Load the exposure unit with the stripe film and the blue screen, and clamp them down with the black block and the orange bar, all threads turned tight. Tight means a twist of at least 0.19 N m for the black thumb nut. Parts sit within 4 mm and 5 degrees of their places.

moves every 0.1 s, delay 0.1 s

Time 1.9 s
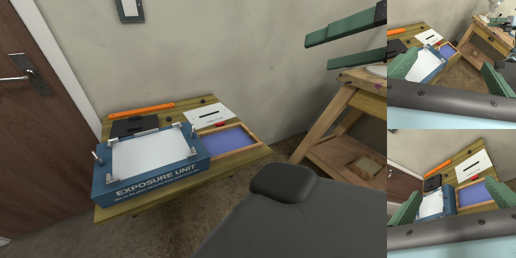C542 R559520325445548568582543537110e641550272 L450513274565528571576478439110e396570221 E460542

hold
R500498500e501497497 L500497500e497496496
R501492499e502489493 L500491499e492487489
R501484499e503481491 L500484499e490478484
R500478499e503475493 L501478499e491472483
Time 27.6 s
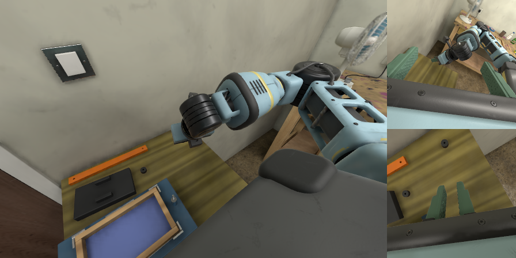C545 R503593338488585552598501522019e584544332 L453514291576529558565478427110e381562230 E470545

E617537
E607533
E579525
hold
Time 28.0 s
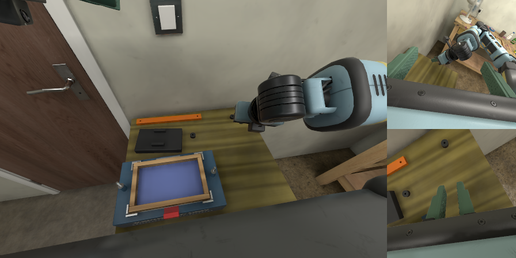C554 R551590326512585552597501476019e621542285 L485511307594529518525478406110e393560285 E496553

hold
hold
hold
hold
hold
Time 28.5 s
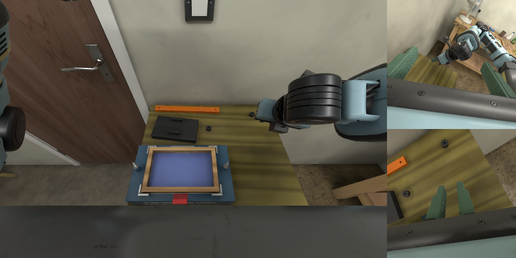C555 R557590323516585551595501470019e624541277 L490511308595529512519478404110e397559292 E500554

hold
L499508503500501501485
L498517505501502503500
L498525508501503504500
L497530509501504505500
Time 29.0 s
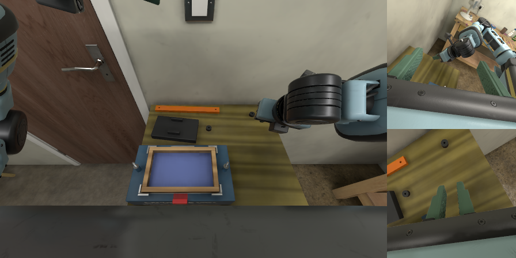C555 R557590323516585551595501470019e624541277 L490519311594533509516480403095e396563291 E500554

L496539513501505507500
L495548516502506509500
L495554517502506509500
L495554517502506509500
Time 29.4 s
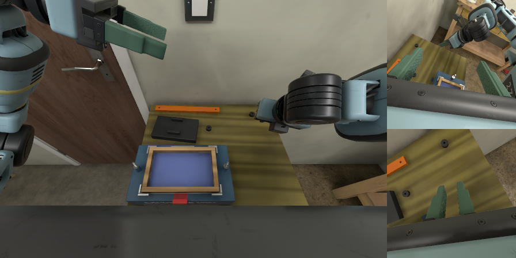C555 R557590323515585551595501470019e624541277 L488536316591542503511484402095e395571288 E500554

L494554517503506510500
L494554517503507510500
L494555518503506509500
L494554518503506509500
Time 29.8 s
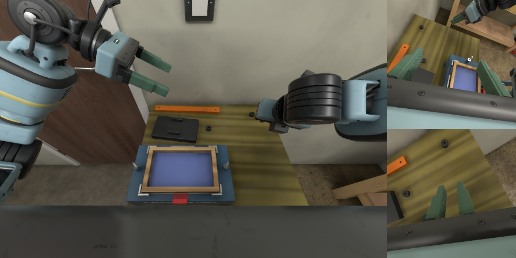C555 R557590323516585551595501470019e624541277 L485560324584554497503489401095e395578284 E500554

L493554518503506509500
L494554518503506510500
L494553518504505509500
L493552517504505509500
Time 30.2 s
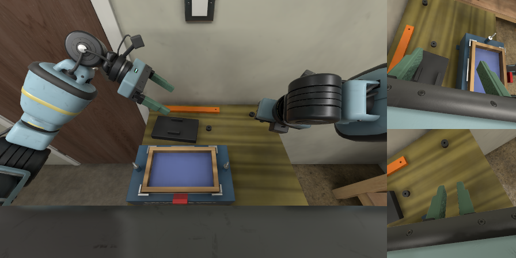C555 R557590323516585551595501470019e624541277 L483586333575566492494495400095e397582283 E500554

L493553517504505509500
L494551517504505509500
L495545514504504507500
L496537510503502505500
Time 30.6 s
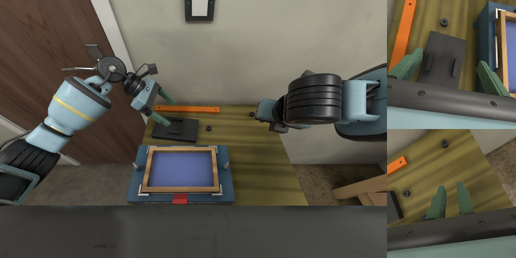C555 R557590323516585551595501470019e624541277 L480607339566574491487499401095e400585283 E500554

L498526505
L499515502
L500507501
L500502500
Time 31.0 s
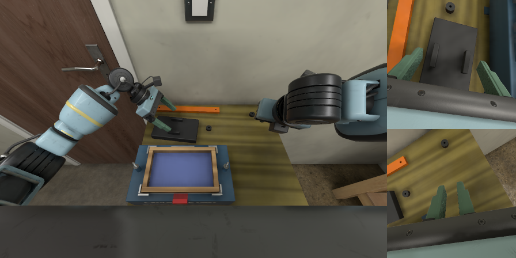C555 R557590323516585551595501470019e624541277 L480613340565575492487500401095e401587282 E500554

hold
hold
L503503499500501500500
L505508498500501499500
L507515498
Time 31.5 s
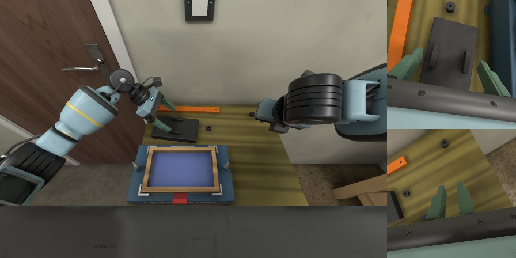C555 R557590323516585551595501470019e624541277 L481615340566575491487500401095e402588282 E500554

L508520498
L507518499
L504512499e506508498
L502506500
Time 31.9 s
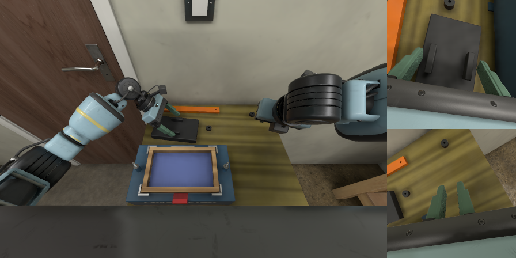C555 R557590323516585551595501470019e624541277 L484621339566575491487500401095e404591281 E500554

hold
hold
L500500500500500500460
L500500500500500500460
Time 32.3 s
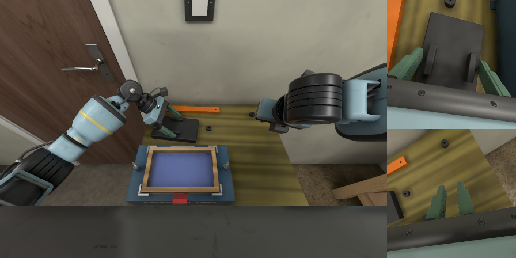C555 R557590323516585551595501470019e624541277 L484622339566575491487500401087e405591281 E500554

L500500500500500500460
L500500500500500500490
L500500500500500500490
L500500500500500500490
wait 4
L500495500
L500489500
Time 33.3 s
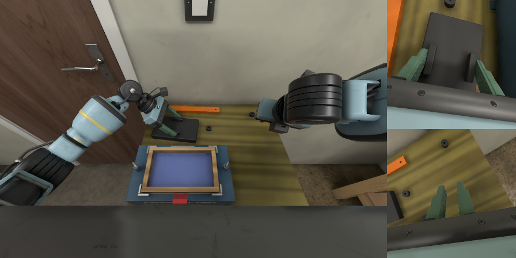C555 R557590323516585551595501470019e624541277 L484622339566575491487500401080e405591281 E500554

L500477499
L501467497
L501457493
L503451488500499499500
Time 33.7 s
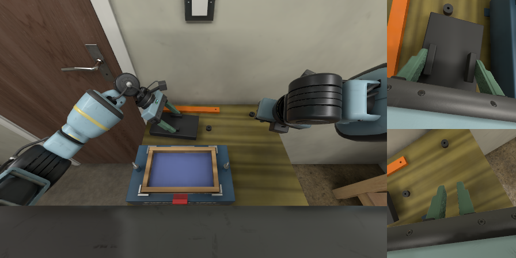C555 R557590323516585551595501470019e624541277 L484609337566575491487500401080e403587283 E500554

L505453479500498499500
L506459470500498500500
L508469460500497500500
L509478454500496499500
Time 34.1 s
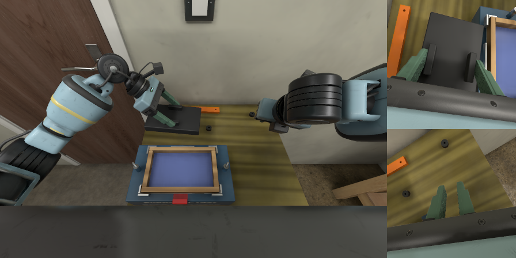C555 R557590323515585551595501470019e624541277 L486593327566575494490500401080e398583283 E500554

L510490451499497499500
L511498449499497500500
L511504448500496500500
L510506451500496500500
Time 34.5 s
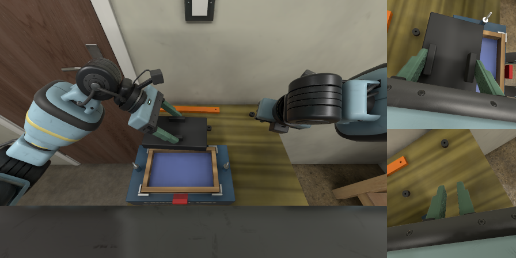C555 R557590323515585551595501470019e624541277 L491589303566575498497500400080e393587277 E500554

L508510459500497500500
L506514470
L503514483
L501511494499500500500
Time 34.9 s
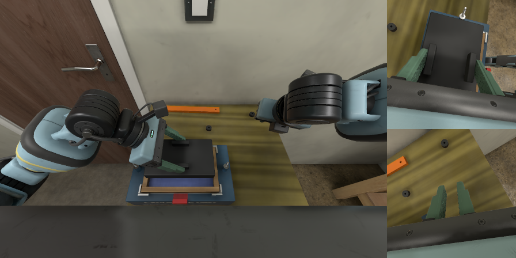C555 R557590323515585551595501470019e624541277 L493594290566575500500500400080e392591272 E500554

L500506499
L500502500
hold
hold
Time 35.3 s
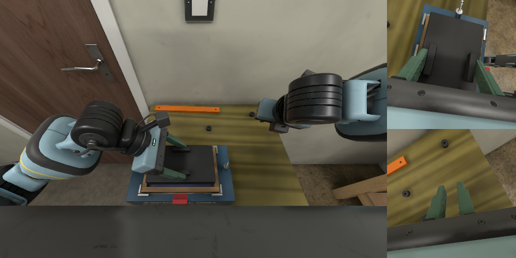C555 R557590323516585551595501470019e624541277 L494596289566575500500500400080e392592271 E500554

L499503500
L498508499
L498512499
L499513499
L499512500
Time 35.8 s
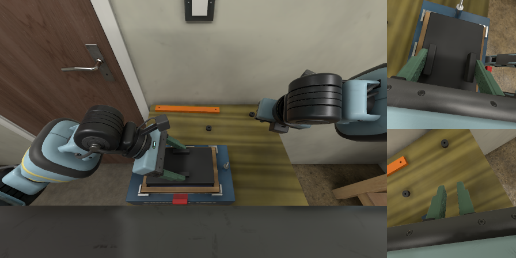C555 R557590323516585551595501470019e624541277 L493600289566575500500500400080e391594268 E500554

L499509500
L500505500
hold
hold
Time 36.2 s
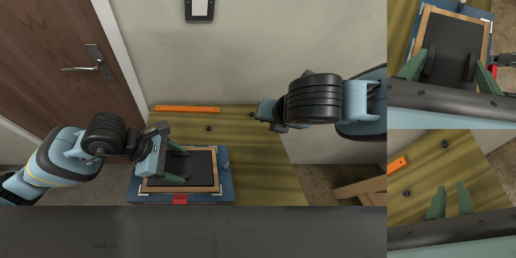C555 R557590323516585551595501470019e624541277 L493603289567574500500500400080e390595267 E500554

L500501500500500501511
hold
L500501500
hold
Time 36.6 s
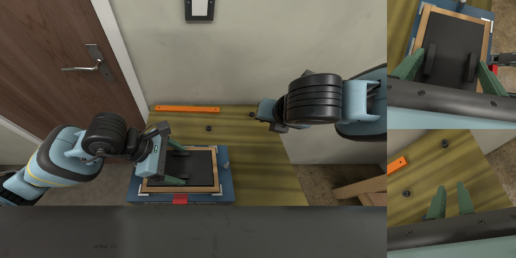C555 R557590323516585551595501470019e624541277 L493604289566575500500499400091e390595267 E500554

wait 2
L500495500
L500489500
L501479500
L500471502500500500504
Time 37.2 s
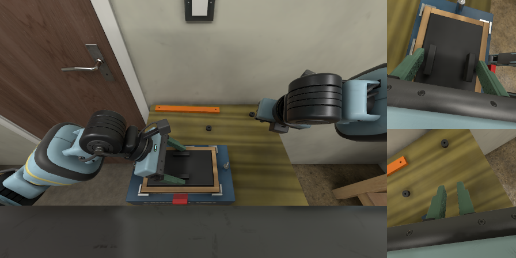C555 R557590323516585551595501470019e624541277 L493599289566575500500500400091e391593270 E500554

L498469509
L497473518499500499500
L495484531499501499500
L492495542500501499500
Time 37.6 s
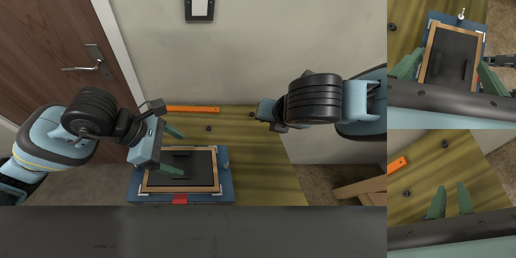C555 R557590323516585551595501470019e624541277 L492589294567575499500499400095e393587276 E500554

L491504548500501499500
L490509549
L490514549500501499500
L491518549
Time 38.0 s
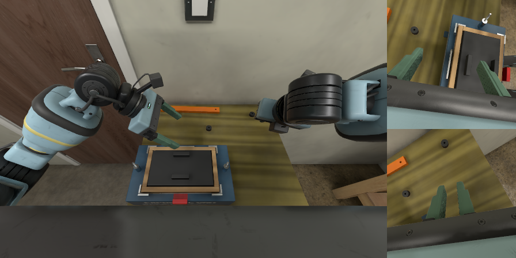C555 R557590323516585551595501470019e624541277 L488592318568574497498498400095e395586279 E500554

L491521548
L491523547501501500500
L491524545501501499500
L491525545
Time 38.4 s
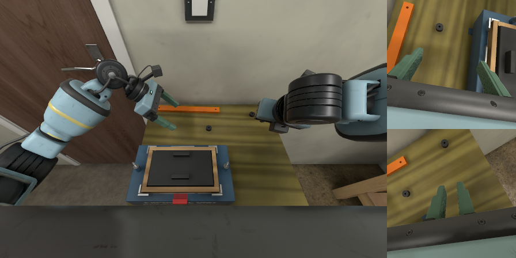C555 R557590323516585551595501470019e624541277 L484601338569573496496499400095e401585283 E500554

L492526544500500500500
L492526542
L494526534501500500500
L495524524501500500500
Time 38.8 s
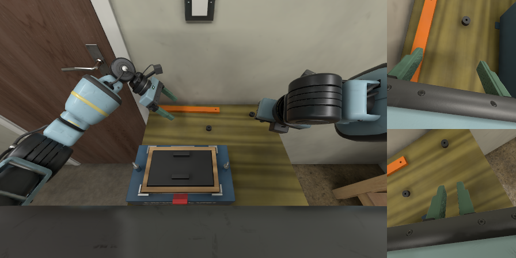C555 R557590323516585551595501470019e624541277 L481613356569572496495499400095e410583289 E500554

L498519513
L499513505
L500507501
L500503500500500500500
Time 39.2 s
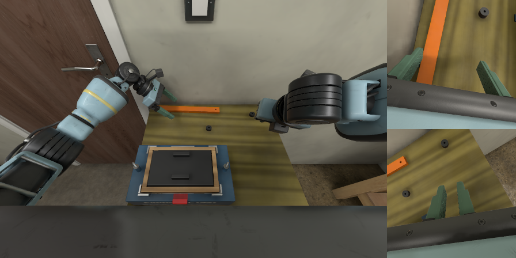C555 R557590323516585551595501470019e624541277 L480619359569572496495499400095e413583290 E500554

hold
hold
L501502502
L502504505
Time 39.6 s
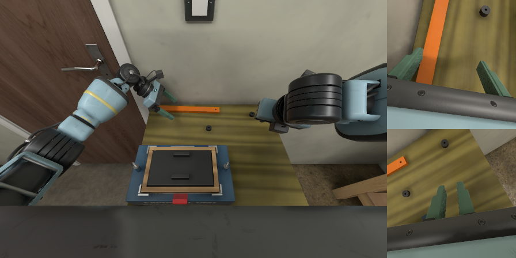C555 R557590323516585551595501470019e624541277 L481619360569572496495499400095e414583291 E500554

L504507506501500500500
L504509507
L504511505
L504511502
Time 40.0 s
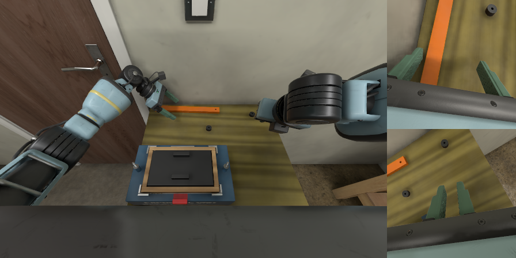C555 R557590323516585551595501470019e624541277 L482623362569572496495500400095e418582292 E500554

L504512500
L505512500
L504510500
L503508500
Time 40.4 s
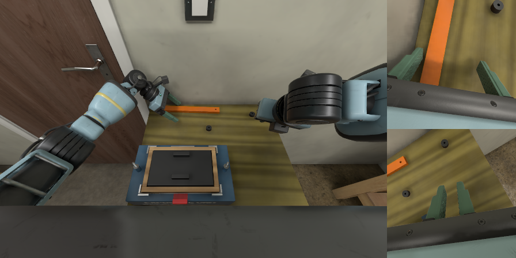C555 R557590323516585551595501470019e624541277 L484628362569572497495500400095e420584292 E500554

L501504500
hold
hold
L500500500500500500460
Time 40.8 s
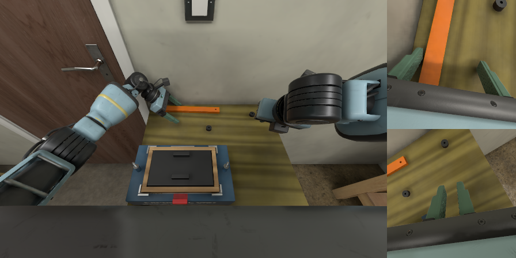C555 R557590323516585551595501470019e624541277 L484629362569572497495500400095e421584292 E500554

L500500500500500500460
L500500500500500500460
L500500500500500500460
L500500500500500500460
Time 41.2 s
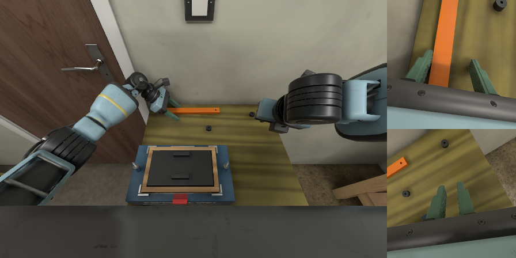C555 R557590323516585551595501470019e624541277 L484629362569572497495500400042e421584292 E500554

L500500500500500500460
L501500500500500500465
hold
hold
hold
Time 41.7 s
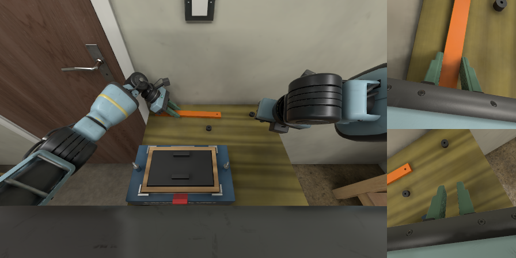C555 R557590323516585551595501470019e624541277 L484629362569572497495500400029e421584292 E500554

L500494500
L500488499
L500477495
L499470487e483502494
L499469474500499499500
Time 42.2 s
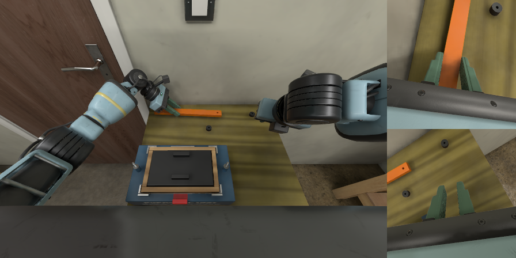C555 R557590323515585551595501470019e624541277 L484622361569573497495500400029e416583291 E500554

L499474462
L498476454
L498475451499500499500
L499475450499499499500
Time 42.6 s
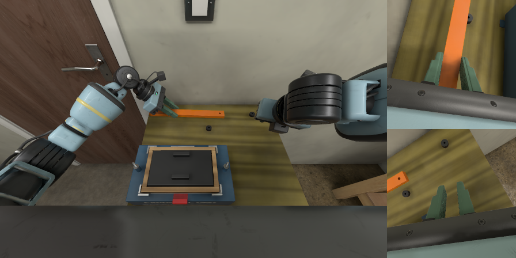C555 R557590323515585551595501470019e624541277 L484610344569572498497500400029e402588282 E500554

L499476450
L499475449500499499500
L499475450
L499475450
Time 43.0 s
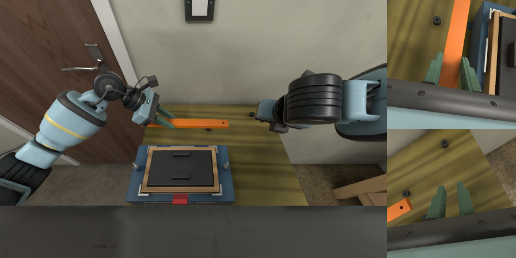C555 R557590323515585551595501470019e624541277 L483600322569572500499501400029e391588274 E500554

L499475450499499500500e484498486
L499476450
L500478452500499499500
L499492461
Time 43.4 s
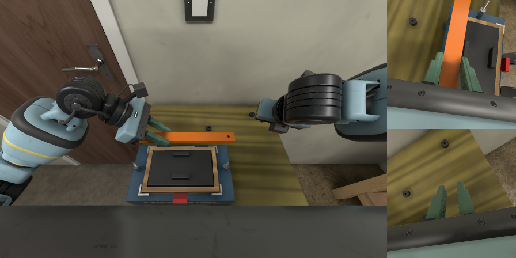C555 R557590323515585551595501470019e624541277 L482590300569573500500500400029e384587268 E500554

L499508472
L500515484
L500514493
L500509499
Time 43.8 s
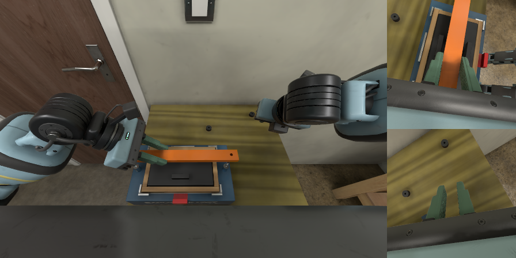C555 R557590323515585551595501470019e624541277 L482593290569572500501500400029e381589263 E500554

hold
L500500500
hold
hold
L499501500
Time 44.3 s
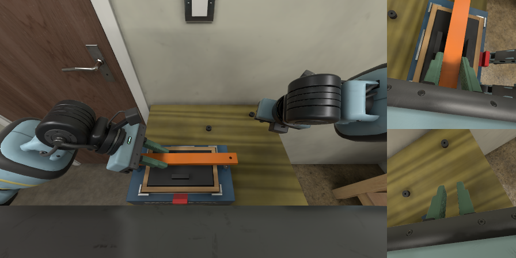C555 R557590323516585551595501470019e624541277 L482594290569572500501500400029e381589262 E500554

L499504499499500500500
L499506498
L499508498
L499508499
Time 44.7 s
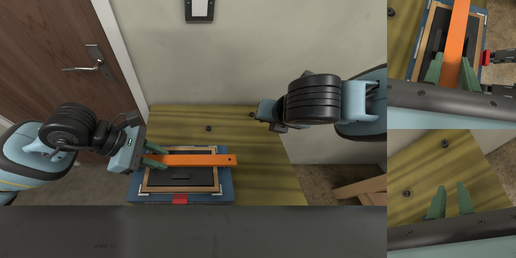C555 R557590323516585551595501470019e624541277 L481597289569572500501499400029e380590260 E500554

L499506500
L500503500
L500501500
hold
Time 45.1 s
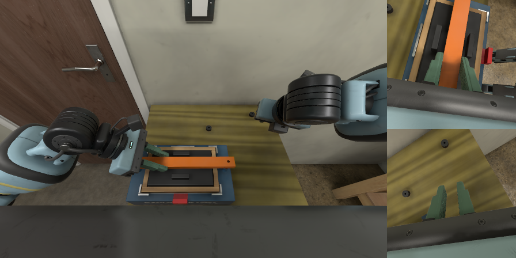C555 R557590323516585551595501470019e624541277 L481599289569572500501499400029e380591259 E500554

hold
L500502500
L500505500
L500509500
L500511500
